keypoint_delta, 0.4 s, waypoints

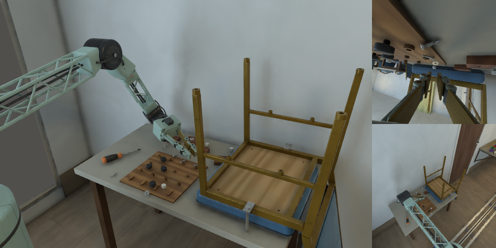R -22 736 1191, 55 27 -79, 82 1 58, 20. Base. Camera 803, -2 44 90, 100 6 0

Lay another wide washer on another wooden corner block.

R518516490474508489495507493 B500500500
